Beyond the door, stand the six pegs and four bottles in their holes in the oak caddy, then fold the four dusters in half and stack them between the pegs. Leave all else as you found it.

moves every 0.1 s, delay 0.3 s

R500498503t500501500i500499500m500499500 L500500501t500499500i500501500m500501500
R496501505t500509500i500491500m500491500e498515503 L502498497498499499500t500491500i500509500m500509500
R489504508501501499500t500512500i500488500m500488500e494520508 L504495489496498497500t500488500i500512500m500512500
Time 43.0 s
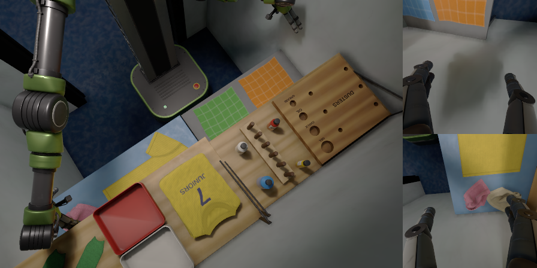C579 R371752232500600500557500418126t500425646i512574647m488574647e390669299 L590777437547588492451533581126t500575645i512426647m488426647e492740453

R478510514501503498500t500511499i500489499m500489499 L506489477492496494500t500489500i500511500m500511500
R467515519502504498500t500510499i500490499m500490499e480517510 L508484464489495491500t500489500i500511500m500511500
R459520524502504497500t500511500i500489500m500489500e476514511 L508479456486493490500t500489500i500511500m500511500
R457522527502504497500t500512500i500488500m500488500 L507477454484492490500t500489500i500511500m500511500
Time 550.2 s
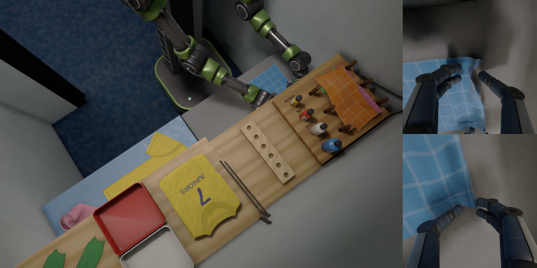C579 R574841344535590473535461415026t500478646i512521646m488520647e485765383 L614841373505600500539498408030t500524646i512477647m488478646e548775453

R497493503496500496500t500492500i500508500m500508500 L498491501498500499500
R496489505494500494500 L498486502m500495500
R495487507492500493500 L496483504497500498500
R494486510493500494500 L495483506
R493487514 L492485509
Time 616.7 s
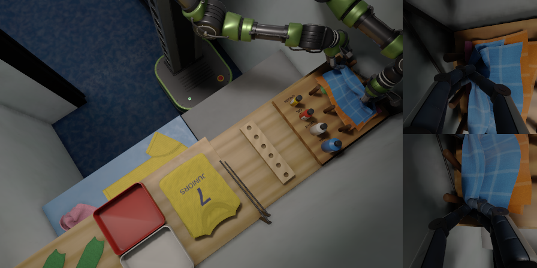C579 R628743367553580474424532444000t500493646i512504647m488504648e500709392 L653742332536593496415531458000t500505645i512501646m488495647e590680406

R498499501
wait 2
R497496499 L496495501499500500500
R495493498501499499500 L495491499498500501500
R492488496501499497500 L492486498498501503500
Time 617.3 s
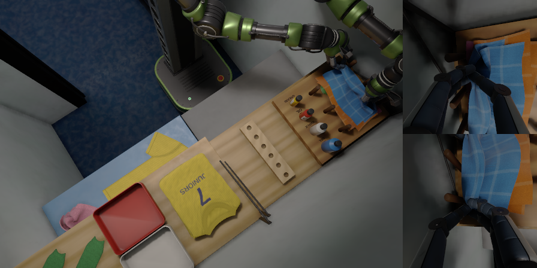C579 R628743367554580474424533444000t500493646i512504647m488504648e499709392 L653742332536593496415531458000t500505645i512501646m488495647e590680406

R490484495502499496500 L491483496497501504500
R489482495502499495500 L490481496497501505500
R489482494502499496500 L489480495496500505500
R489482494502499496500 L489479495497500505500
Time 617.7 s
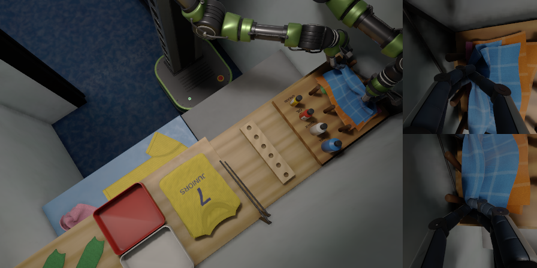C579 R627740366556579475425535444000t500493646i512504647m488504648e498710391 L652739332534594495414529457000t500505645i512501646m488495647e589681407

R489482493502499496500 L489480494497500504500
R488482493502499496500 L488481494497501504500
R487483492 L487482493496501504500
R485484491501499498500 L485483492496501504500
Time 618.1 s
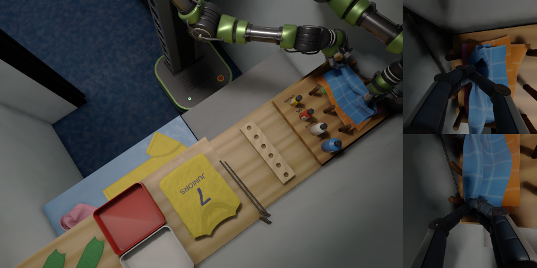C579 R624735364560577477427540444000t500493646i512504647m488504648e494712390 L649733330529595491413522457000t500505645i512501646m488495647e590680407

R484485490501499498500 L485484492496501504500
R484485491 L484484491497501503500
R485484491501499498500 L485484492497501503500
R485484490 L485484491497501503500
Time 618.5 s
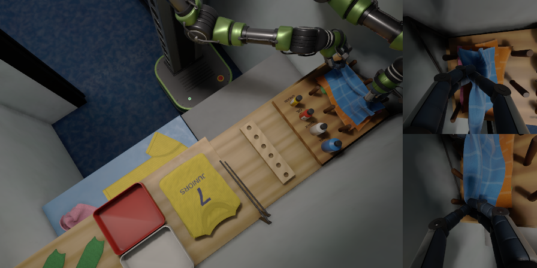C579 R620729361562576479429543444000t500493646i512504647m488504648e491714389 L645728327525596487411517457000t500505645i512501646m488495647e589680406

R485485490 L485484492497500503500
R485485490 L485484491497500502500
R486485491 L485483491497500502500
R486484491 L485484491497501502500
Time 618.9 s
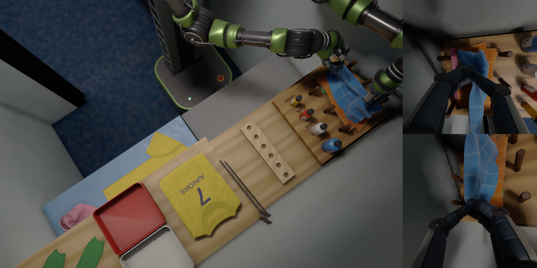C579 R615725358564575481431545443000t500493646i512504647m488504648e489715388 L641723324521596483410512457000t500505645i512501646m488495647e588680406

R486484491 L486484492
R487486492 L488486493498500501500
R490489494 L490488495499500501500
R494493497 L493492497499500501500
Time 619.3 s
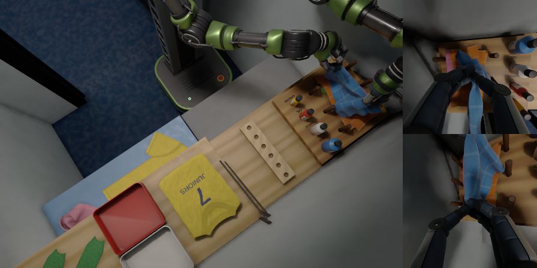C579 R611720355564575481431545443000t500493646i512504647m488504648e487715387 L636718320519596480410508457000t500504645i512501646m488495647e587680404

R496496499
hold
hold
hold
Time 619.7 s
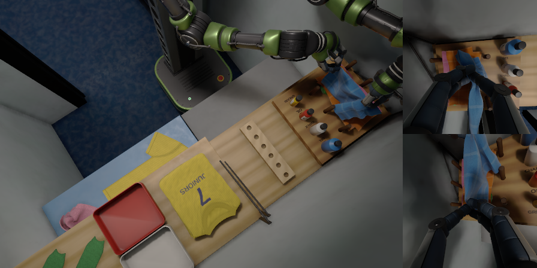C579 R608717353564575481431545443000t500493646i512504647m488504648e487716386 L634714318517596478410507457000t500504645i512501646m488495647e586680404

hold
hold
L499499500
hold
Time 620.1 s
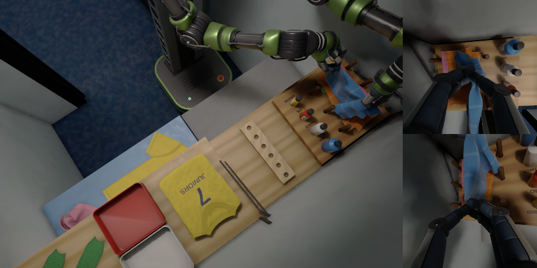C579 R608717353564575481431545443000t500493646i512504647m488504648e487716386 L634714318517596478410506457000t500504645i512501646m488495647e587680404

hold
hold
hold
L498499501
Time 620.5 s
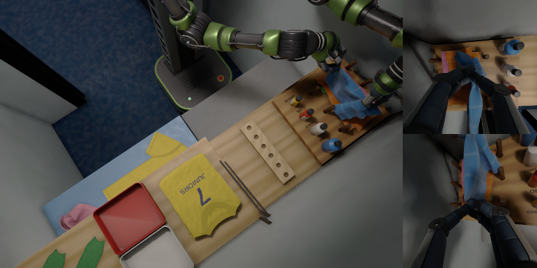C579 R608717353564575481431545443000t500493646i512504647m488504648e487716386 L634714318517596478410506457000t500504645i512501646m488495647e587679404

hold
hold
hold
hold
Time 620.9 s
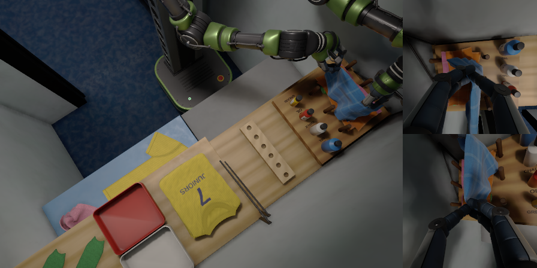C579 R608717353564575481431545443000t500493646i512504647m488504648e487716386 L634714318517596478410506457000t500504645i512501646m488495647e587679404

hold
hold
hold
hold
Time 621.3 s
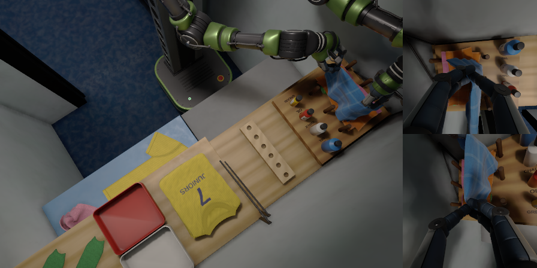C579 R608717353564575481431545443000t500493646i512504647m488504648e487716386 L634715318517596478410506457000t500504645i512501646m488495647e587679404

hold
hold
hold
hold
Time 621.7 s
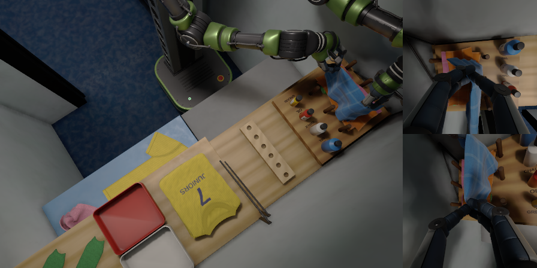C579 R608717353564575481431545443000t500493646i512504647m488504648e487716386 L634715318517596478410506457000t500504645i512501646m488495647e587679404

hold
hold
hold
hold
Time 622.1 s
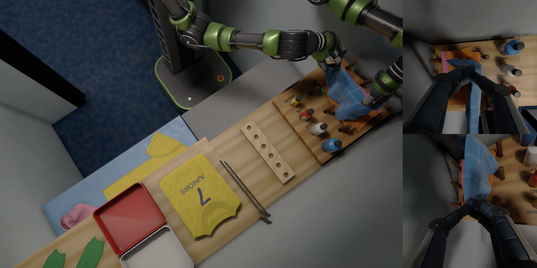C579 R608717353564575481431545443000t500493646i512504647m488504648e487716386 L634715318517596478410506457000t500504645i512501646m488495647e587679404

hold
hold
hold
R501498501500500499500 L500498502501500499500
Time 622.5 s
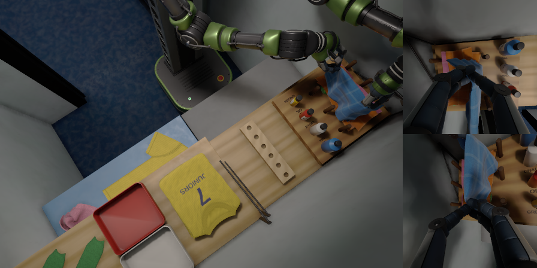C579 R608717353564575481431545443000t500493646i512504647m488504648e487716386 L634715318517596478410506457000t500504645i512501646m488495647e587679404

R503498503 L503497503502500499500
R507497506501500498500 L506495505503500498500
R509497508501500497500 L509494507504500498500
R511496509501499497500 L510494509505500498500
R511496509501499497500 L511493509505500498500
R511496509501499497500 L511493509505500498500
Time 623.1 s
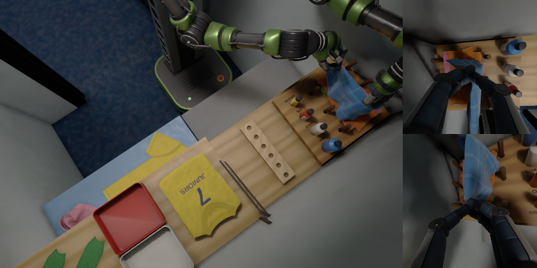C579 R610716354565574481431546444000t500493646i512504647m488504648e488715386 L635714319518596480410508458000t500504645i512501646m488495647e588677403

R511497509501500497500 L511494509505500498500
R511497509501500496500 L511494508505500497500
R511498509 L511495509505500497500
R511499509501499497500 L511496509505500497500
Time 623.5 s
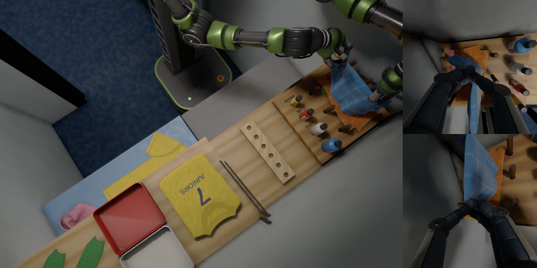C579 R614715357567572483433549444000t500493646i512504647m488504648e490714387 L640712322520597486410513458000t500505645i512501646m488495647e590673402

R511499509501499497500 L511497510504500497500
R511500509 L511499510504500497500
R511501510501499498500 L511500510503500496500
R511501510501499498500 L511499510503500496500
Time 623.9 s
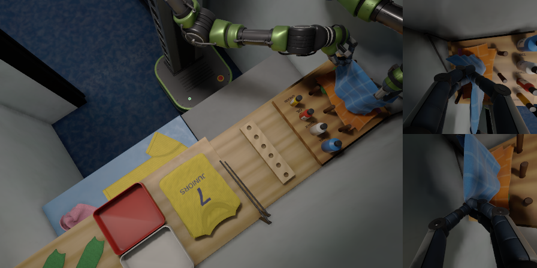C579 R619715359570570484435552444000t500493646i512504647m488504648e492713387 L644711325523597491410518459000t500505645i512501646m488495647e592670402

R511501510501499497500 L511500510503500496500
R511500509501499497500 L511499510504499497500
R511501509 L511499510504499497500
R511501509501499498500 L511499510504500497500
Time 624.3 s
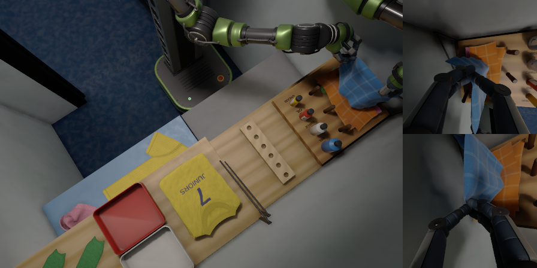C579 R623716363571569485437554444000t500493646i512504647m488504648e494712388 L649711328527596495411523460000t500505645i512501646m488495647e593669402

R511501510501499498500 L511500509503500496500
R509500508 L509499508503500497500
R507500507501500498500 L506499507502500497500
hold
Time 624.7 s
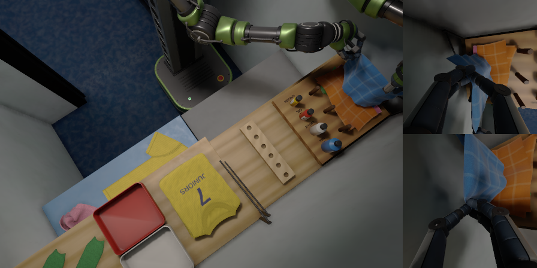C579 R627716365573567487439556444000t500493646i512504647m488504648e496711389 L653712331530595499412527461000t500505645i512501646m488495647e594666402

L500499503501500499500
R499499501
hold
hold
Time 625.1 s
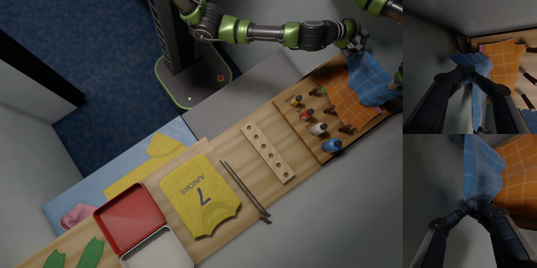C579 R630716367574566488440557444000t500493646i512504647m488504648e497710389 L656712333533595501413530461000t500505645i512501646m488495647e595666402

hold
hold
hold
hold
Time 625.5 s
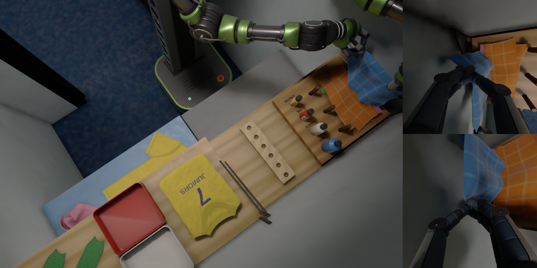C579 R630717367574566488440558444000t500493646i512504647m488504648e497710389 L656712333533595502413531461000t500505645i512501646m488495647e595665402

hold
hold
hold
hold
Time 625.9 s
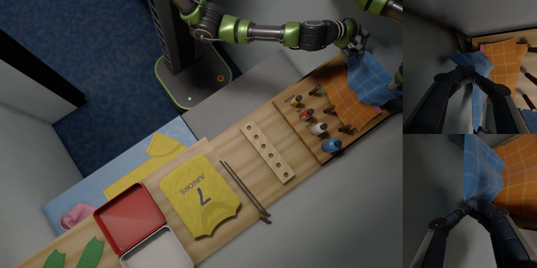C579 R631716368574566488440558444000t500493646i512504647m488504648e497710389 L656712333532595502413531461000t500505645i512501646m488495647e595665402

hold
hold
L498499501500502499500
R500499500501499499500 L499499501500504498500
R502499500 L501500501501508497500
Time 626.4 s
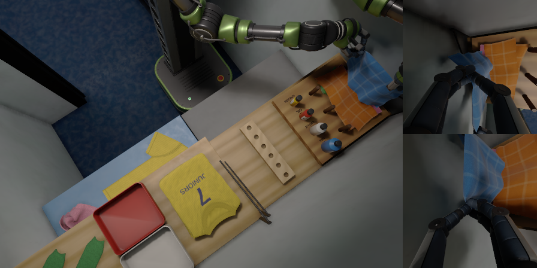C579 R630717368574566488440558444000t500493646i512504647m488504648e497710389 L656712333532595502413531461000t500505645i512501646m488495647e595665402

R504500500502499498500 L502500501502510497500
R504500500502499497500 L503501501502512496500
R504501500 L503502501502512496500
R503502500501499498500 L502503501502511496500
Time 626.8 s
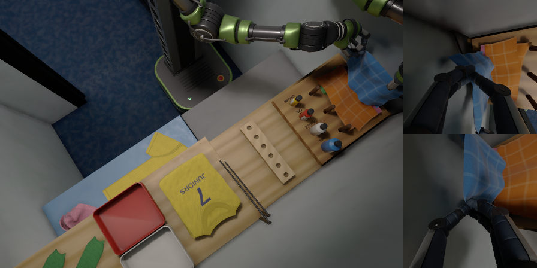C579 R631717368575565489441559445000t500493646i512504647m488504648e498709389 L657712333535594500411533468000t500505645i512501646m488495647e595664402

R501504500 L500505500502510496500
R500506499 L499507500501509497500
R498507498 L497509500500507498500
R496507498 L495508499499505499500
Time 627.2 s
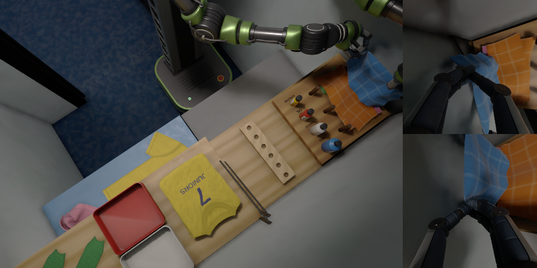C579 R633718367577564491443561445000t500493646i512504647m488504648e499709388 L659713332538592498409537480000t500505645i512501646m488495647e595663401

R494506497499501501500 L493507498498504500500
R492505497498501502500 L490505497498503501500
R490503496498501503500 L489504496498503502500
R489503496498501504500 L488504496498503503500
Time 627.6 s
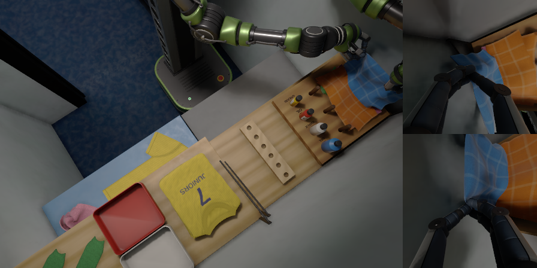C579 R633720367577564491443561445000t500493646i512504647m488504648e498709388 L658717332540592494409539487000t500505645i512501646m488495647e594665402

R489503495498501504500 L488503496498502503500
R489504496498501503500 L488504496497502503500
R489504496498501503500 L488504496
R490505497498501503500 L489506497497502501500
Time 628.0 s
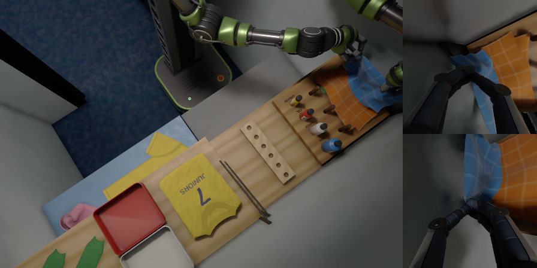C579 R630722365574566488440557444000t500493646i512504647m488504648e497710388 L655718330537593491407536489000t500505645i512501646m488495647e593667402

R490504497498501503500 L489506498498501501500
R491505498 L490506499498501501500
R493504498499501502500 L492504499
L494502500499500500500
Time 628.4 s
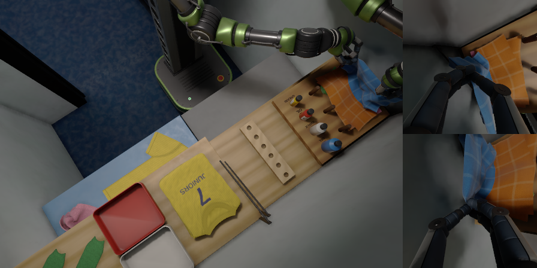C579 R627724363571568486437554444000t500493646i512504647m488504648e495711388 L652721328535593488406534489000t500505645i512501646m488495647e592670402

hold
hold
hold
hold
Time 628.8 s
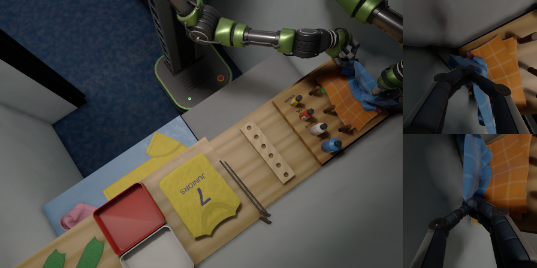C579 R626725363570570485436552444000t500493646i512504647m488504648e494712388 L651722328534593487406533489000t500505645i512501646m488495647e591672403

L498499501
hold
hold
hold
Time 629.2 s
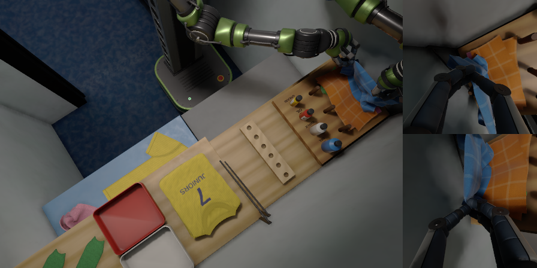C579 R626725363570570485436552444000t500493646i512504647m488504648e494712388 L651722328534593487406533489000t500505645i512501646m488495647e591672403

hold
hold
hold
hold
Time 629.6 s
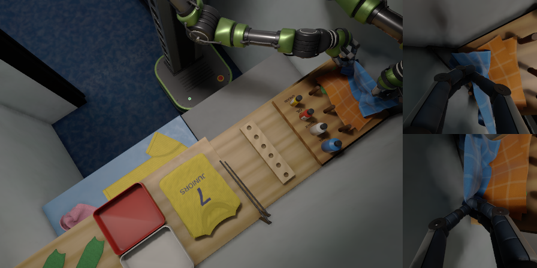C579 R626725363570570485436552444000t500493646i512504647m488504648e494712388 L651722328534593487406533489000t500505645i512501646m488495647e591672403

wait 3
L498498501
R498497501 L498496501
R499495501500500499500 L499494502
R500493502 L500491502501500500500
R501491502501500498500 L501489503
R501489502 L502488503502500499500
R501488502501499498500 L502488503
R502488502 L502487503502500499500
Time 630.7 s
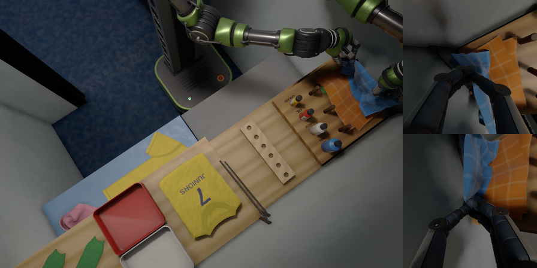C579 R626724363571569485436553444000t500493646i512504647m488504648e495712388 L651720328534593487406533489000t500505645i512501646m488495647e592670402

R502489502501499498500 L501487502
R502489502 L501487503502499500500
R502489503501500498500 L501487503
R502489503 L503488504502499499500
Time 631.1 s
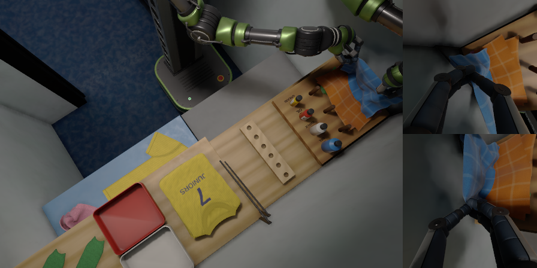C579 R627720364572568486437554444000t500493646i512504647m488504648e496711388 L653717329535593489406534490000t500505645i512501646m488495647e593668402

R503491504501499498500 L504490504502500498500
R505494505501499498500 L505493505502500497500
R507496506501499497500 L506495506503499496500
R508498506501499497500 L507496507503499496500
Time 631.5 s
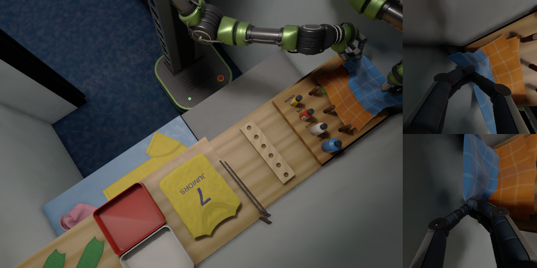C579 R629717364573567487438556444000t500493646i512504647m488504648e497710388 L654713329535593491407534490000t500505645i512501646m488495647e594665401

R508498506502499497500 L508496507503499496500
R508498506502499497500 L508497507502500496500
R508498506502499497500 L507498507502500496500
R506500505 L505501506502500496500
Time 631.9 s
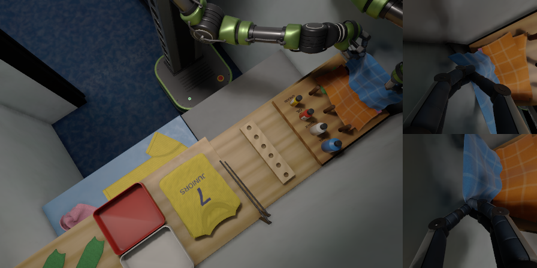C579 R632716366575565488441558444000t500493646i512504647m488504648e498709388 L657712331539592494408538490000t500505645i512501646m488495647e594663401

R503504504 L502504505
R500506502 L499506503
R497508500 L496507500
R494506498 L493506498499500501500
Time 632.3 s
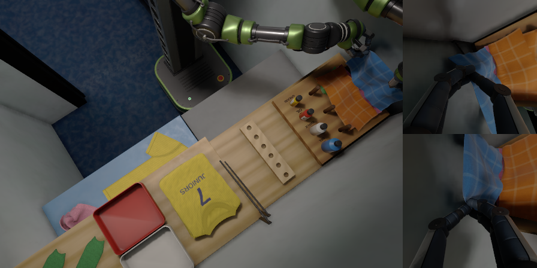C579 R635716368577563491443561445000t500493646i512504647m488504648e500708388 L660712333543590496410542491000t500505645i512501646m488495647e594663401

R491503496499501501500 L490504497498501502500
R489501495499501502500 L488502496497502503500
R488500495498501503500 L487501496496502503500
R487501494 L487501496496502503500
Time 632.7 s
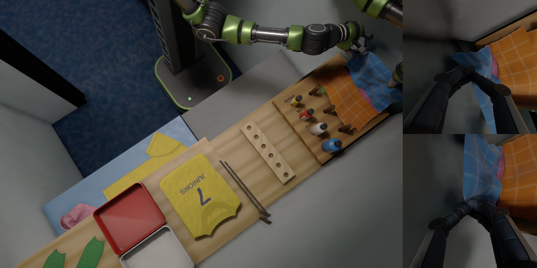C579 R634719368577563491443561445000t500493646i512504647m488504648e499709388 L660714332543590496410542491000t500505645i512501646m488495647e594664401

R487500494498501502500 L487501496497502503500
R487501494498501503500 L488500495497502503500
R488501495 L488501495497502504500
R488501494499501503500 L488501495497502503500
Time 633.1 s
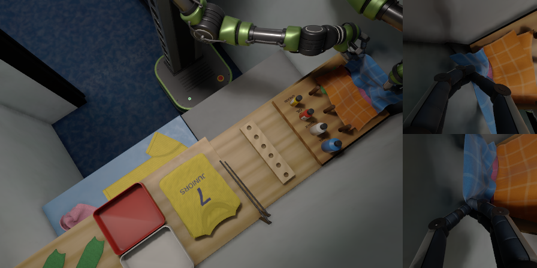C579 R631719366575565489441559445000t500493646i512504647m488504648e497710388 L657715331539592492408539491000t500505645i512501646m488495647e593667402

R488501495499501502500 L487501495497502503500
R488501495498501502500 L487502495497502502500
R489502495498501502500 L487503495498502502500
R489503495 L487503495498502501500
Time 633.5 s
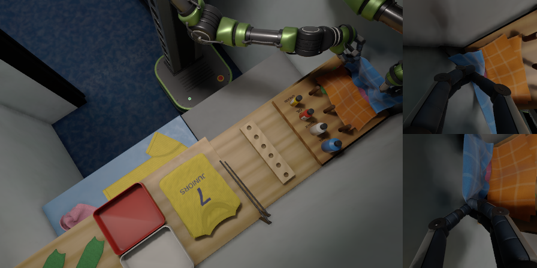C579 R628720363573567487438556444000t500493646i512504647m488504648e495711388 L653716328536593488407535492000t500505645i512501646m488495647e592668402

R489503495499500502500 L488502495498502501500
R488503495499500502500 L488503495498502501500
R489503495499501502500 L488503496499502501500
R489504495499501502500 L488504496499502501500
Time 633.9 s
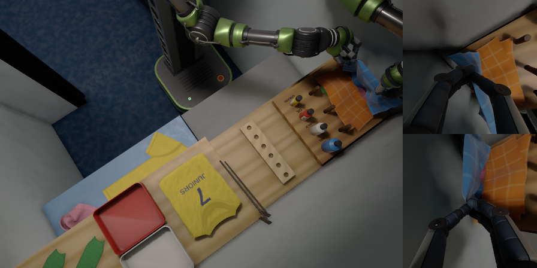C579 R624721362571568485437553444000t500493646i512504647m488504648e493712388 L650717326533593485406533493000t500505645i512501646m488495647e591670402

R490505496499501502500 L489505496499502501500
R491506497498501502500 L490506497499501501500
R492506497498501502500 L491507497499501501500
R493505498498501502500 L492507498499500501500
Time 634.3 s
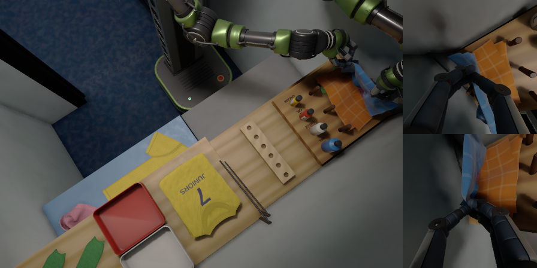C579 R621723360570570483435551444000t500493646i512504647m488504648e491714388 L646719324532593483405532495000t500505645i512501646m488495647e590672401

R494504498499500502500 L494505498499500501500
L495503499
hold
hold
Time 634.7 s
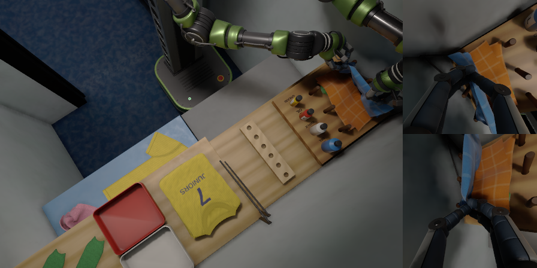C579 R619725359568571481433548443000t500493646i512504647m488504648e490714388 L644721323530593481405530496000t500505645i512501646m488495647e589673401

hold
hold
hold
hold
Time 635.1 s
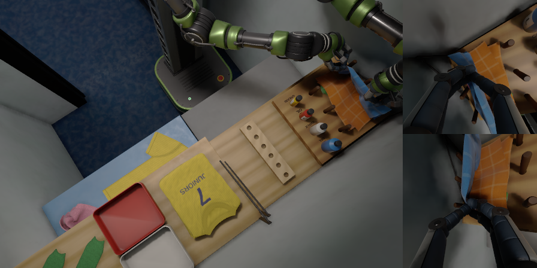C579 R619726358567572481433548443000t500493646i512504647m488504648e490714388 L644722323530593481405530495000t500505645i512501646m488495647e589673401

R500499502 L498500502
R501500503 L499501503
R503501505501500499500 L500502504
R504502506 L501503505
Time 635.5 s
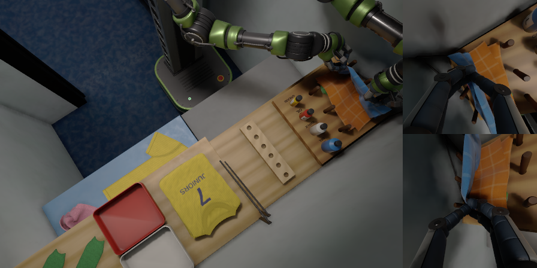C579 R619726358567572481433548443000t500493646i512504647m488504648e490714388 L644722323530593481405530495000t500505645i512501646m488495647e589673401

R506502507501500498500 L502503505
R506502508 L502503505
R507501508 L503501505501500499500
R507501507501500499500 L503500505
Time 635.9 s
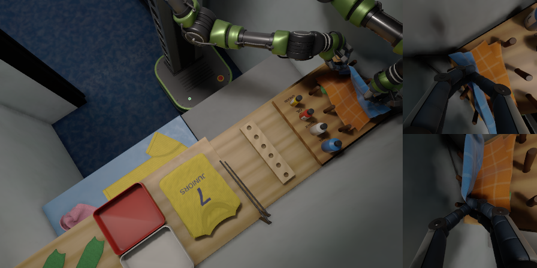C579 R621726360568571482433549444000t500493646i512504647m488504648e491714388 L645723324530593481405530495000t500505645i512501646m488495647e589674402

R507500507501500498500 L503499505
R506500507 L503499506501500499500
R506499508501499498500 L503499506501500498500
R506499508 L503499506
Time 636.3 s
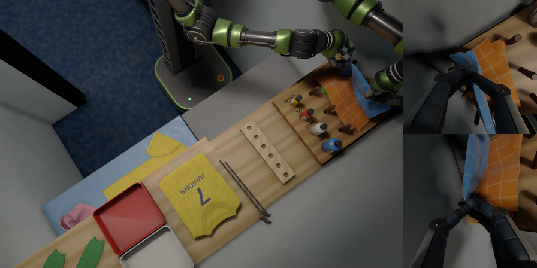C579 R624727362569571483434550444000t500493646i512504647m488504648e493713389 L646724325531593482405530496000t500505645i512501646m488495647e590674402

R507499508501499498500 L503499505501499498500
R507499507 L503498505
R507500507 L503499505501499498500
R505500506 L503500505
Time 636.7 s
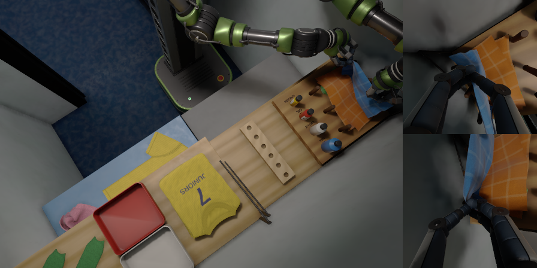C579 R626727365570570484435552444000t500493646i512504647m488504648e494712389 L648724327532593483405532496000t500505645i512501646m488495647e590674403

R502503505 L501502504
R500506503 L500504503
R497508501 L498506502
R496509500499500501500 L497507501
